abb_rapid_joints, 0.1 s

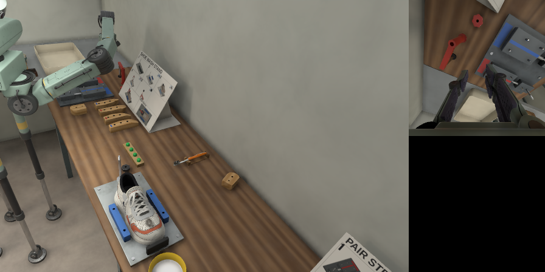R joints -18 112 -82 78 -66 90 135, 476 536 191, -11 19 -98, -58 -81 -10, 36. Torso joints 605. Base. Camera 826 -1104 916, 14 78 -61, 99 -8 13
MoveAbsJ [-18.5,112.0,-81.8,77.7,-65.7,89.9,135.2], vmax, fine, tool0;
g_MoveTo 36.3;
Set_torso [605.3];
Set_base [0.0,0.0,0.0];

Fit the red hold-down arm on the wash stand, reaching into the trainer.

MoveAbsJ [-20.1,111.8,-83.5,72.4,-66.0,88.2,147.5], vmax, fine, tool0;
Set_base [0.1,-0.1,0.0];
